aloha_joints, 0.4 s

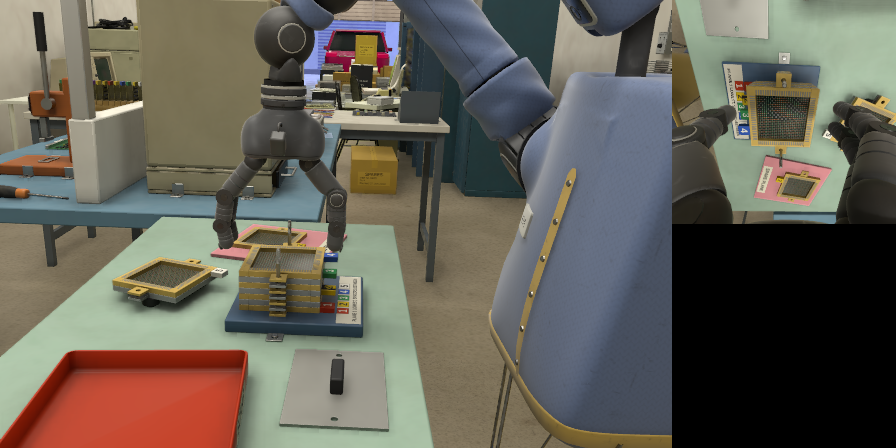R joints 142 17 -112 125 -56 37 -157, 524 38 122, 1 0 -100, 100 -6 1, 128, tips 0 -75 176, 15 75 178, -15 75 178. Torso joints 461. Base. Camera 455 829 379, -1 -96 -29, -100 0 3
[2.482, 0.299, -1.958, 2.186, -0.985, 0.638, -2.747, 0.84, 0.000, -0.075, 0.176, 0.015, 0.075, 0.178, -0.015, 0.075, 0.178, 0.461, 0.000, 0.000, 0.000]

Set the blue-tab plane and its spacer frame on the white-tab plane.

[2.427, 0.287, -1.981, 2.216, -0.961, 0.560, -2.728, 0.84, 0.000, -0.075, 0.176, 0.015, 0.074, 0.178, -0.015, 0.074, 0.178, 0.462, 0.000, 0.000, 0.000]
